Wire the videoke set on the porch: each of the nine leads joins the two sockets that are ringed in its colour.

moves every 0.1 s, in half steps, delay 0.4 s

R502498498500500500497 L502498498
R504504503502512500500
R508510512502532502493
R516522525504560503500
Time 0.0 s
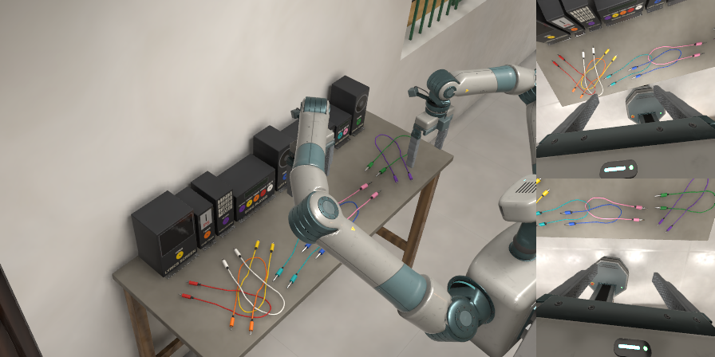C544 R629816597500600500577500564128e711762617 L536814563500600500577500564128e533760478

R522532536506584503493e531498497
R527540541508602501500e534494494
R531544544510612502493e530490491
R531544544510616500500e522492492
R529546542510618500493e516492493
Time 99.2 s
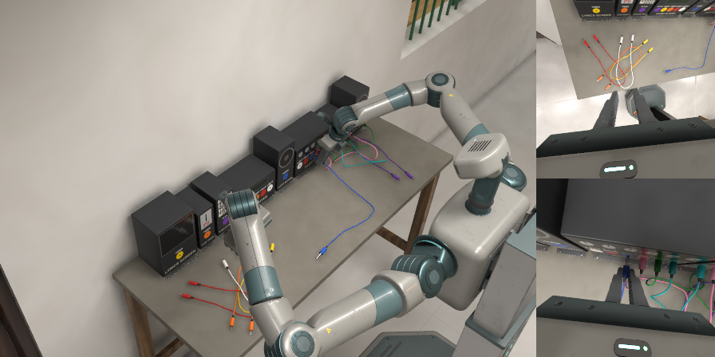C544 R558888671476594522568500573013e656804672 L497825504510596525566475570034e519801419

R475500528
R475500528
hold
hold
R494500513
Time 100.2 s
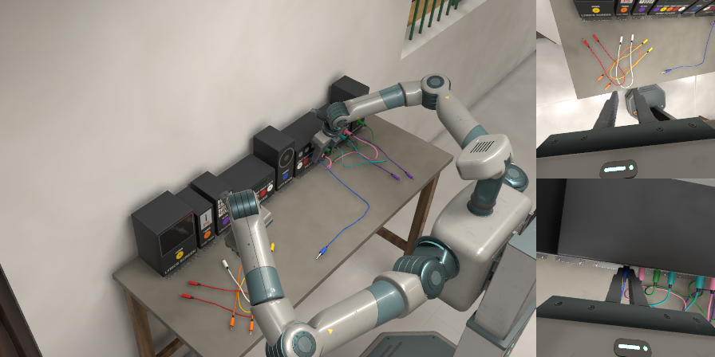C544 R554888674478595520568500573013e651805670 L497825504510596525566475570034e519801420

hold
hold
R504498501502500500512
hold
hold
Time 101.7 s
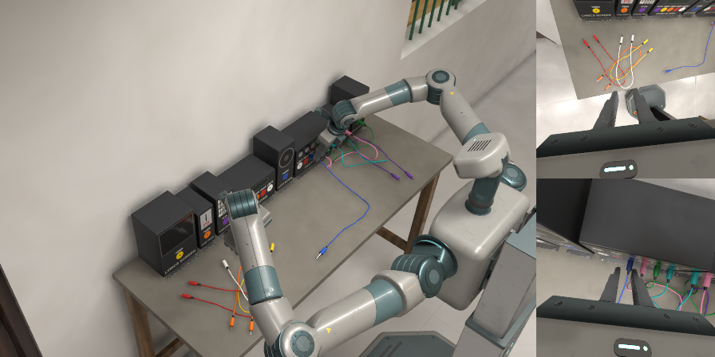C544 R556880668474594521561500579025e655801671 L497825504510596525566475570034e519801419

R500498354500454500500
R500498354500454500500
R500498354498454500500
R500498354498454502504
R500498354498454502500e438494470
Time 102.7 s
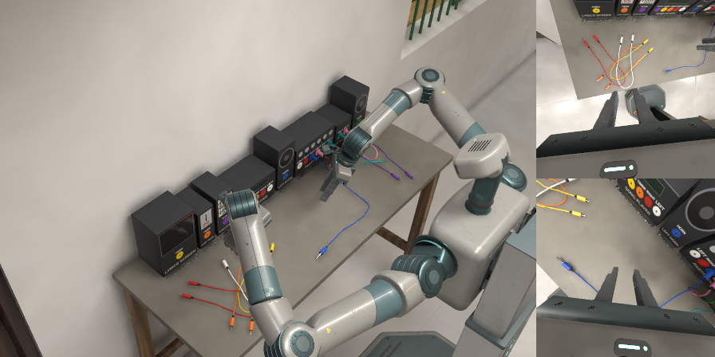C544 R556877611466594501503500600035e643795665 L497825504510596525566475570034e519801419

R505532371498434502500e432528461
R506546397498430502500
R506552434498436502500
R504542466498452502500
R504526487
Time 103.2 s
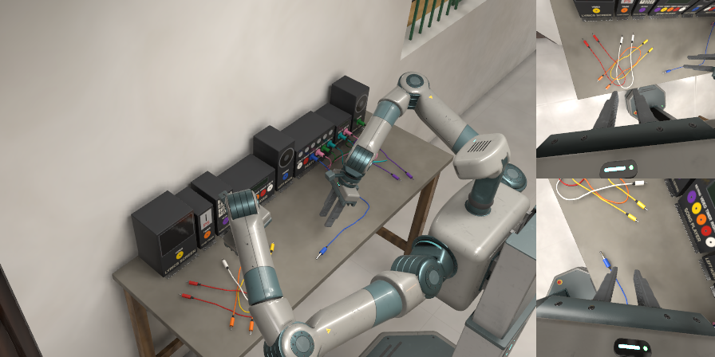C544 R556878582468594490469500595038e628795656 L496825504510596525566475570034e519801419

hold
R502502498500496500500
R502500500
hold
hold
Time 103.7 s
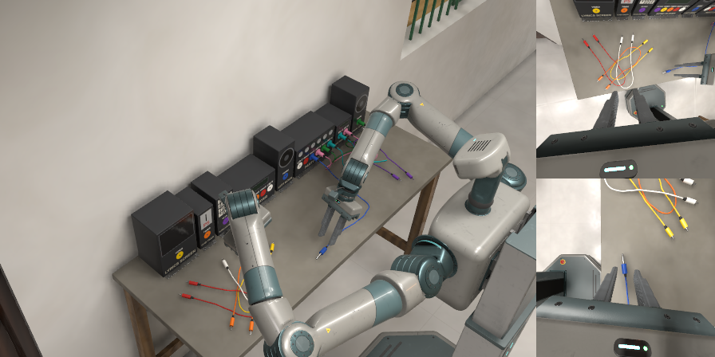C544 R556887571473594478438501578038e621802653 L497825505510596525566475570034e519801419

R500514498500500500497
R497530495500500500495
R493548493502498500500
R494554491
R495550493
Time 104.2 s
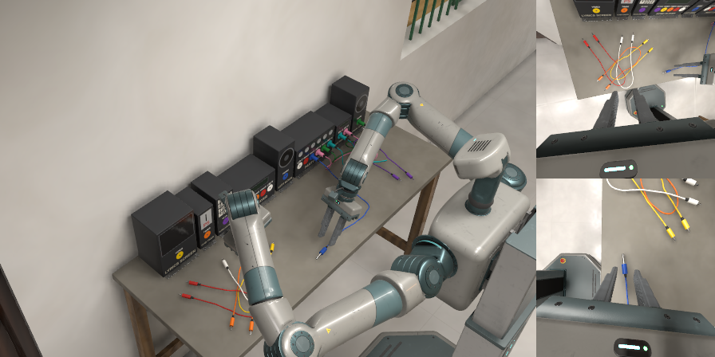C544 R556887571474594478437501578037e621803653 L497825504510596525566475570034e519801419

R498540498
R500526498
hold
hold
R504500501500500500467
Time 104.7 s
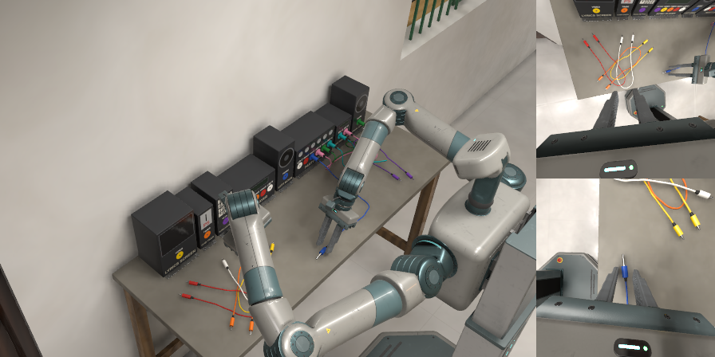C544 R555896569474594478436500577033e618809652 L496825504510596525566475570034e519801419

hold
hold
hold
hold
hold
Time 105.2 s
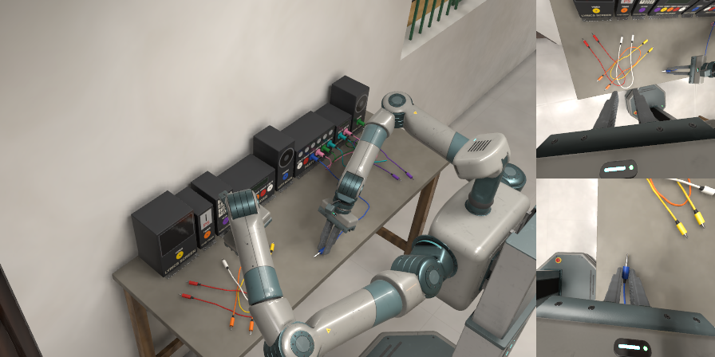C544 R555899569474594478436500577014e617811652 L497825504510596525566475570034e519801419

R503476507500506502500
R501452516500514502500
R500420533500526500500e525440511
R497402548500536500500
R491402572500550500500
R485416595500560500500
R477444618500570500500
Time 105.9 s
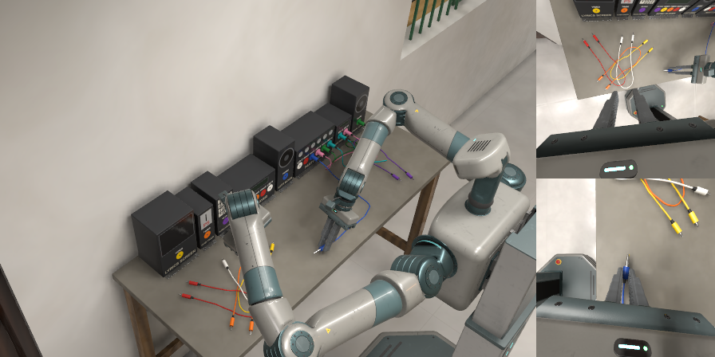C544 R555895571473594479440500580013e618810653 L496825504510596525566475570034e519801419

R470472631500574500500
R467490636500576500500e528490515
R464498640500576500500e522492512
R466500640500576500500
R466502640502574500500
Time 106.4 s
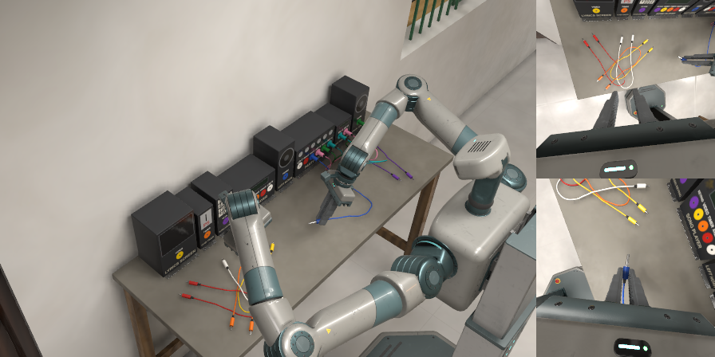C544 R551879588467594491474500596013e627797656 L497825504510596525566475570034e519801419

R468502641502574500500
R467508636502574500500
R465524626502570500500
R462540607502562500500
R466548577502548500500
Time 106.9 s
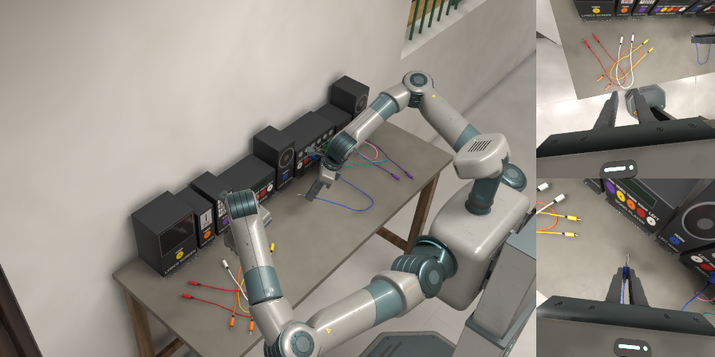C544 R544879616468594508526501597013e632796660 L497825504510596525566475570034e519801419

R475544550502532500500
R485530526502518502500
hold
hold
hold
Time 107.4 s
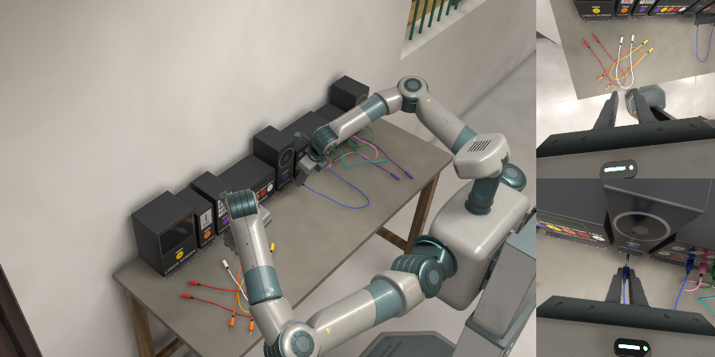C544 R536885638475594521564500577013e629800659 L496825504510596525566475570034e519801419

hold
R497498506
R492498511498500498500
R489498514
R487498514
R485498518
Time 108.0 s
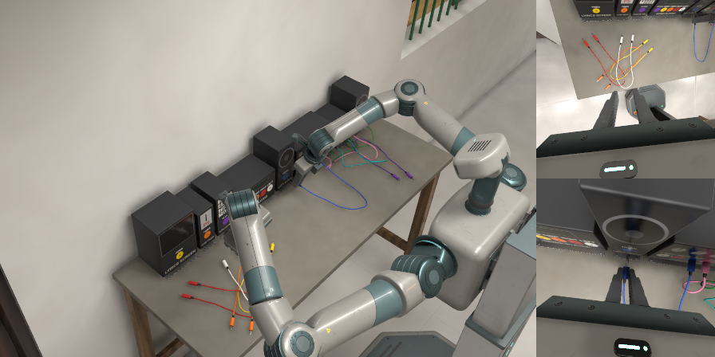C544 R535888640475594523568500573013e627803658 L497825504510596525566475570034e519801419

R482498519
R482498523
R482498523
R479498525
R479498525502500502500
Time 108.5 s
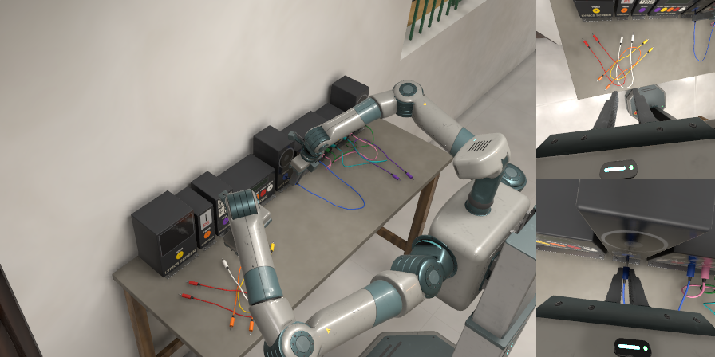C544 R532888642476595522568500573013e625804657 L497825504510596525566475570034e519801419

R477500528
R475500528
hold
hold
R494500513
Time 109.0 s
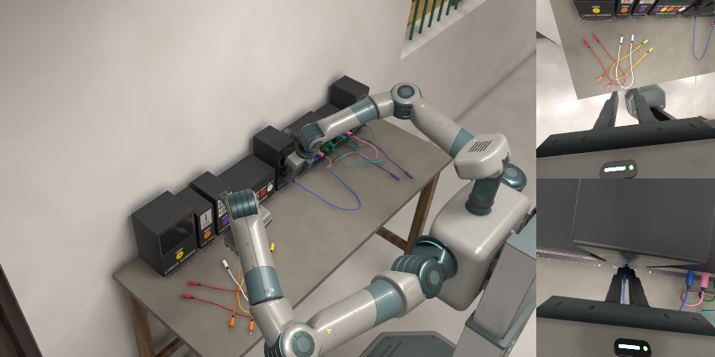C544 R528888646477595522568500573013e623805656 L497825504510596525566475570034e519801419

R504500503
R506500501e508486503
R506498499e502488500
Re500498500
R504498501
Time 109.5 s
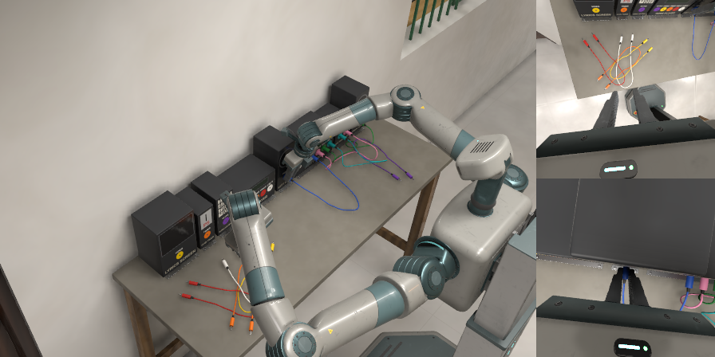C544 R527888647478595521568500573013e622806655 L497825504510596525566475570034e519801420

hold
hold
R504498501500500500512 L499512516499502504500
R506494499 L496528536501504506500
R511474496 L489550561500508510500
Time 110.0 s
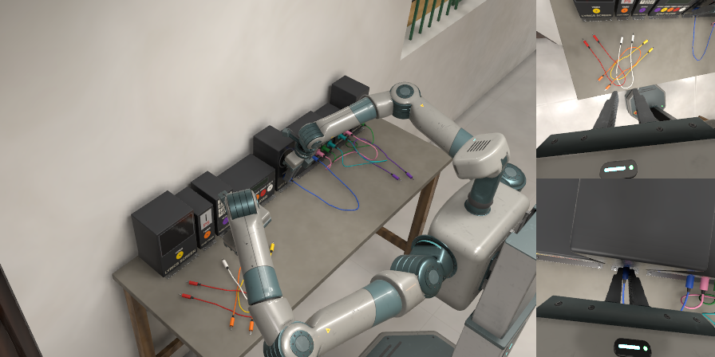C544 R527888647476595522568500573013e623805656 L496825504510596525566475570034e519801419

R522450492 L486568579499510514500
R546426492498500502500 L482578590499510516500
R576414497496500501500 L481584596501512518500e473482548
R604418511494500501500 L482584598503512519500e472480554
R620426522492500499500 L482586600503514519500e471480558
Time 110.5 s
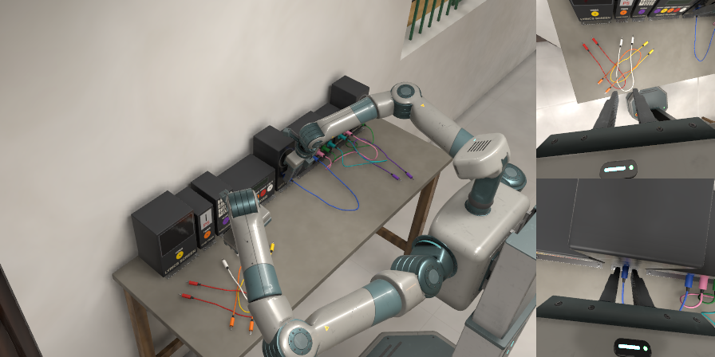C544 R528888647476595522568500573025e624804656 L495829509508597525568476569034e518801421

R629436528490500498500 L482586600503514519500
R633442530488500498503e628470544 L479588602503514517500
R635444531488500498500 L479588602505514517500
R637446531488500498500 L479588602505514517500
R637446531488500498500 L480586600505514519500
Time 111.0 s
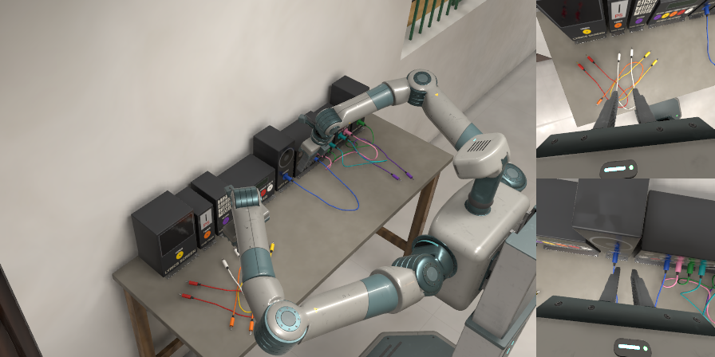C544 R542873647475595520568502573025e638795663 L491846528499597524576485563034e513797431

R637446531488500500500 L480586600505514519500
R636444533490500500500 L481588592505516517500e470512584
R636444533490500498500 L485590581505518515500e475520573
R636444533490500498500 L490578555506518511500e482522554
R637444531488500498503 L494564531505518507500
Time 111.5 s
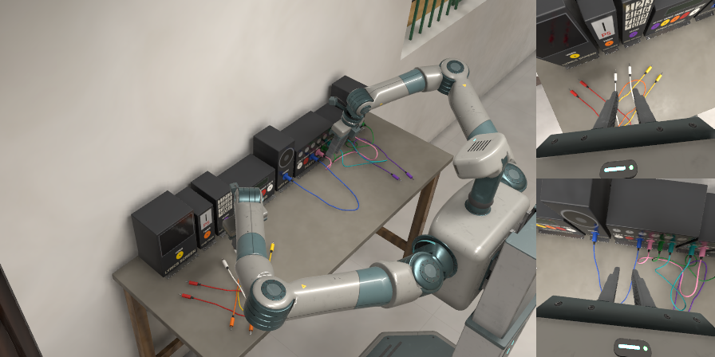C544 R569861654476596513568507573028e666790671 L486864548490596526583493555034e506796446

R637446531488498498500e634514488 L497538514
R637446531488498498500e629518483 L501518504
R635444531490498498500e622518477
R635444531490500500500e619524473
R635444531490500500500 L500500498
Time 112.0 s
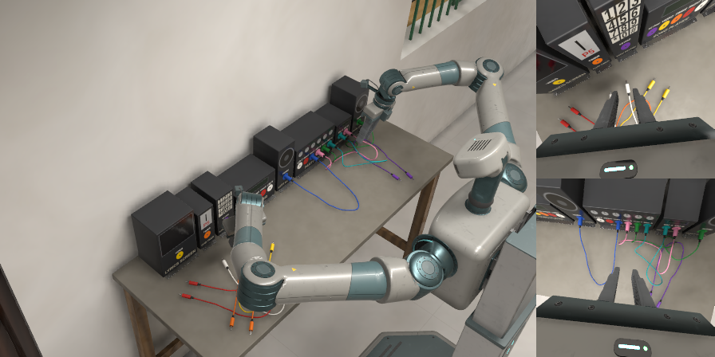C544 R595850661475597506568513572031e695791673 L483881563485594530589500545034e501799459

R635446531488498498500
R635446531488498498500
R635446531488498498503
R631446530490498498500
R625448529490498498500
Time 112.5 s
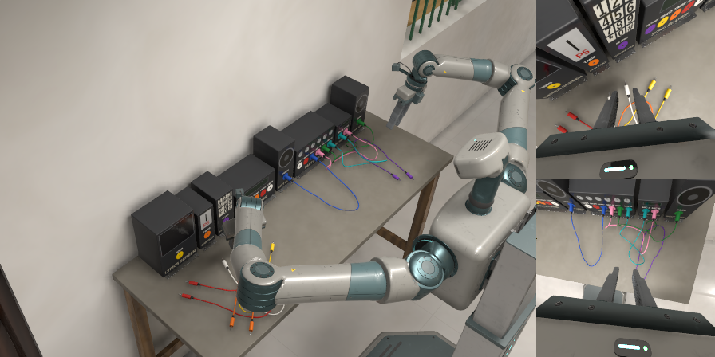C544 R622839667475597499568518572031e721795668 L483883563485594531591500542034e501800459

R606456523
R580466517494500499500
R549480511
hold
hold
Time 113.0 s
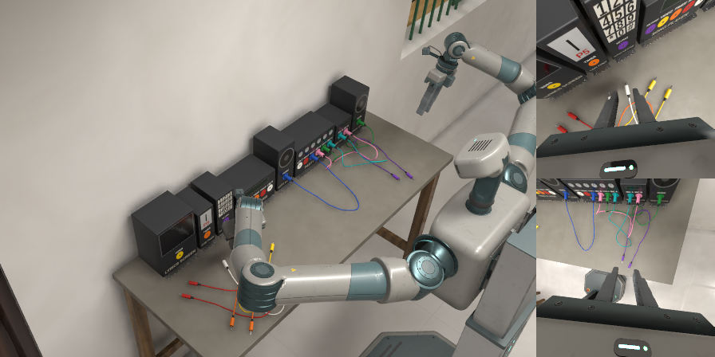C544 R648829674475597492567523571034e738802662 L483883563485594531590500543034e501800459

hold
hold
hold
R503498496
R501496494
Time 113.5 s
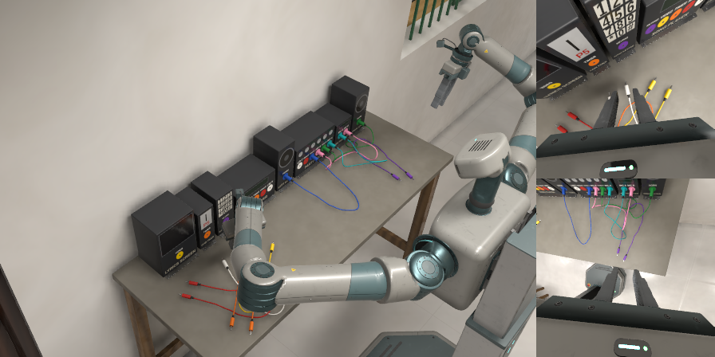C544 R658825676476596489567525570034e743804660 L483883563485594531590500543034e501800459

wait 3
L500498498
hold
hold
L500518502500496500495
L499540508500492500488
L500562512500486500500
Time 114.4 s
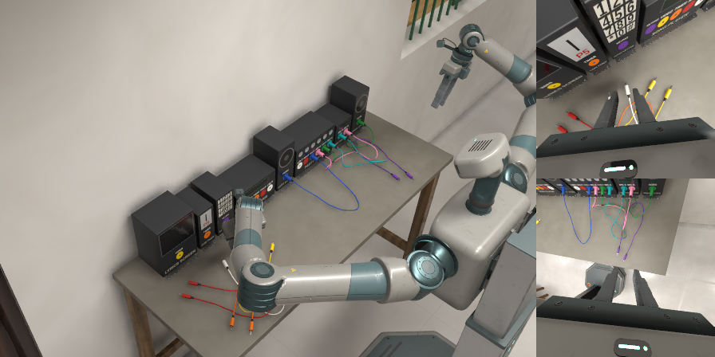C544 R658825676476596489567525570034e743804660 L483883563485594531590500543034e501800459

L499572514500486500500
L502566511500488500500
L501554504
L502534500
hold
hold
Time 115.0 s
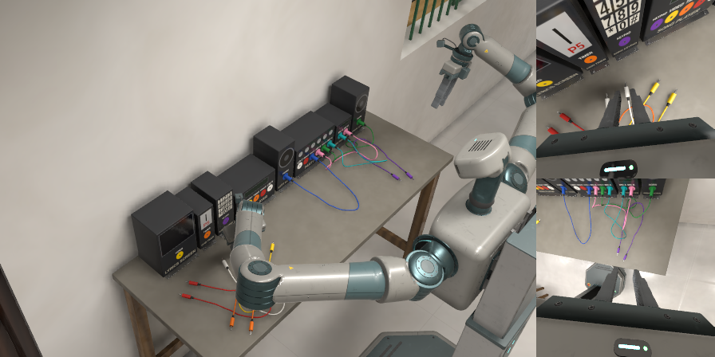C544 R658825676476596489567525570034e743804660 L483891565484594530588500548022e500803463

L500500498500500500478
hold
hold
hold
hold
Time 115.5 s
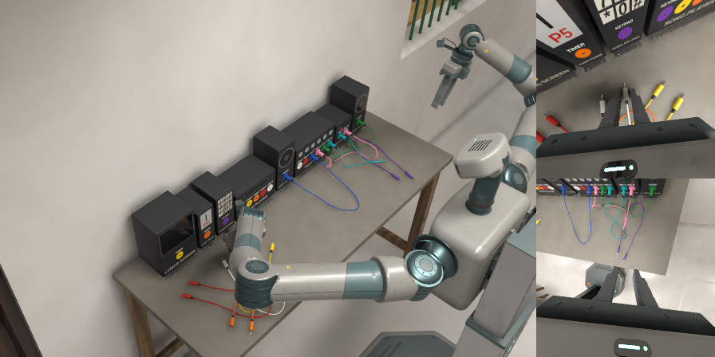C544 R658825676476596489567525570034e743804660 L483899566483594530586500551022e499807466

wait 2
L500466498e503480496
L501430496500498500500e506468491
L501384494500496500500e511448484
R503498496 L504352491e515436482
L507330485500494500500
L510322479498494500500
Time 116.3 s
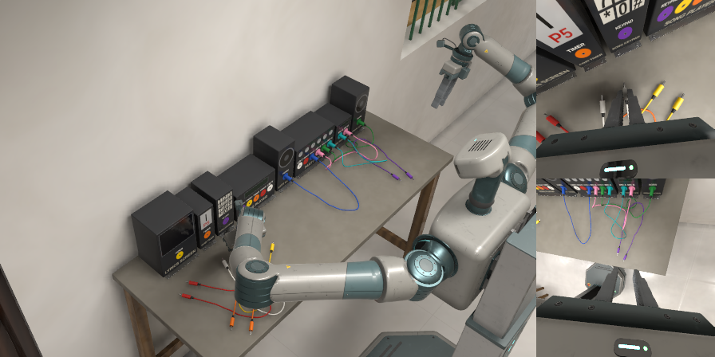C544 R658825676476596489567525570034e743804660 L483898566483594529586500551010e499806466

L511320472498492498500
L512318470498492498500e526430478
L512318468498492498500e528428483
L514318466496492499500e528426491
L514318466496492499500e529428497
